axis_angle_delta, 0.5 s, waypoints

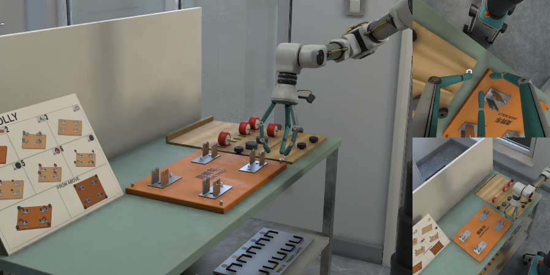R 433 -104 47, 4 27 -96, 17 95 27, 50, tips 0 -31 199, 27 16 200, -27 16 199. Base. Camera 166 1818 636, 24 -93 -27, -97 -25 0

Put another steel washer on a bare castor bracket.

position: -0.1 0.1 -2.3; rotation: -0.34 0.12 -0.93 0.1; gripper: 5.0; thumb: 0.0 0.0 0.0; index: 0.0 0.0 0.0; middle: 0.1 0.0 0.0
base: 0.0 0.0 0.0
